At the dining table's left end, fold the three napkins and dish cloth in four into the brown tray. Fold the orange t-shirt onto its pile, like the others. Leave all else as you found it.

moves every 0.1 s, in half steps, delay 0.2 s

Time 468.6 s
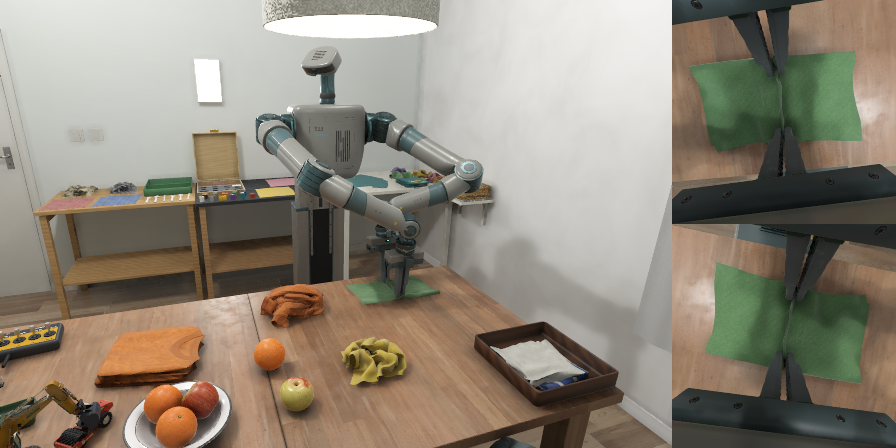C519 R557678576497599511594499534008e484571569 L548678604504599488406500466003e623581625

R496462500 L498462500
R496458500 L496456500
R496452498 L496452500
R496446498e497466492 L496446498e505464489
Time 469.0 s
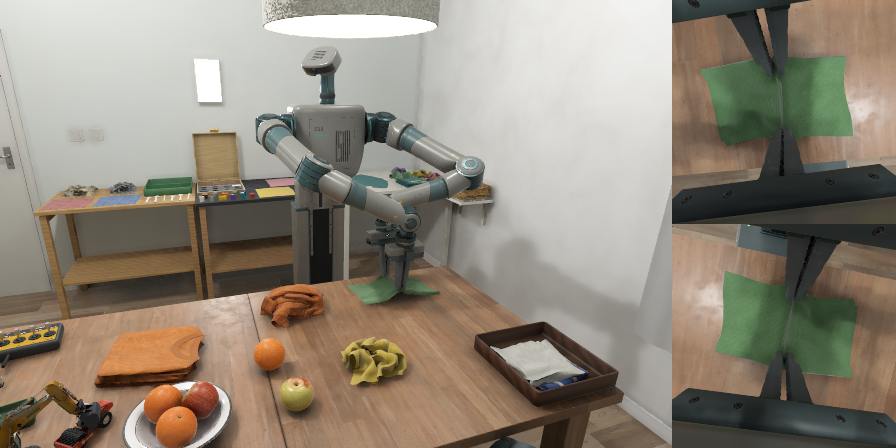C519 R557672576497599511594499534008e483567568 L548672603504599488406500466003e623578624

R496446498e497464492 L496446498e502460486
R496460498 L498462498e503468490
L498480502e500486496
hold
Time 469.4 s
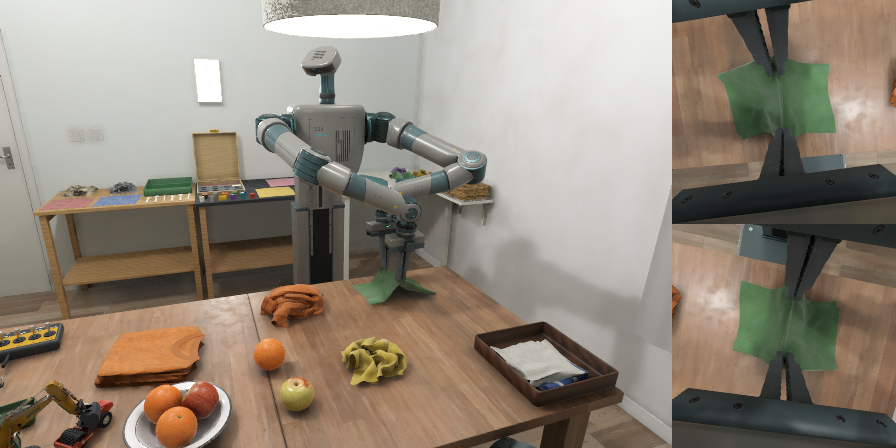C519 R557663575497599511594499534008e481561566 L547663603504599488406500466003e624572622

R498498502
hold
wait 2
R498484502 L496484500
R498468500 L494468497
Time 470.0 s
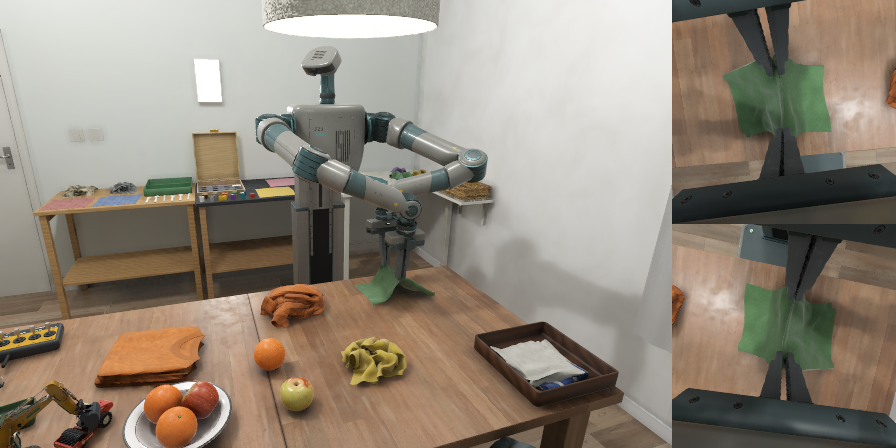C519 R557662575497599511594499534008e481560566 L547663603504599488406500466003e624571622

R496456498 L492456497
R496454498500498502500 L492454497502502500500
R496454496 L494454497
R496454496502500502500 L498454496
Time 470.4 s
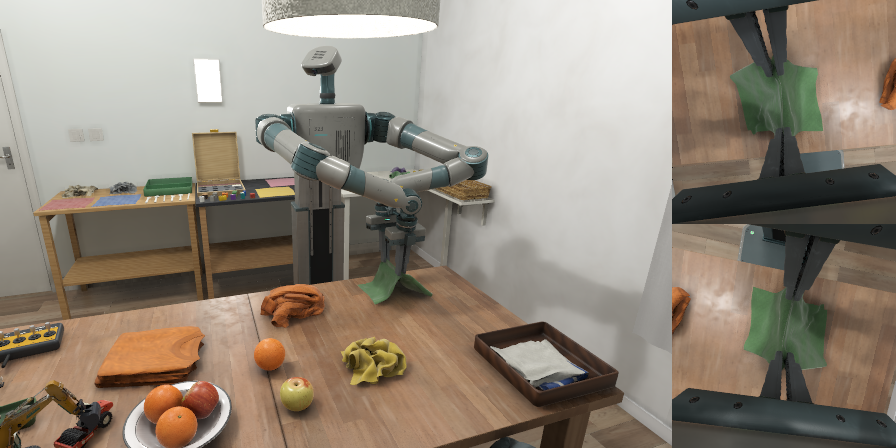C519 R557656575496599511594500534008e480557565 L547657602504599489406500466003e624568621

R495454493502506500500 L500454496500506500500
R493452491500512500500e489468493 L499452494500512500500
R489450489500516500500e487466492 L499450494500516500500
R487448487500518500500e483466490 L501450494500518500500
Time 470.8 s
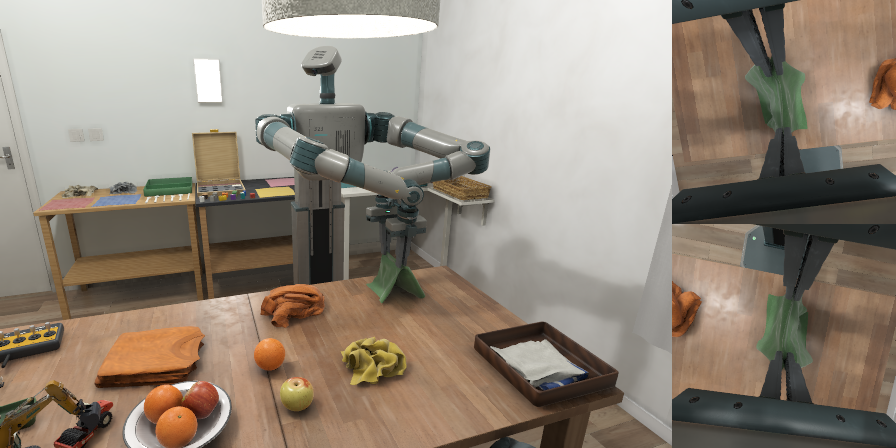C519 R557649574496599512595500531008e479552563 L547649601504599489405500469003e625562621

R485450486500520500500e479470490 L503450494500518500500e508454501
R483454486500518500500e479472490 L505454494500518500500
R483450486500518500500 L505452491500518500500
R481454488500520500500 L507456491502520498500
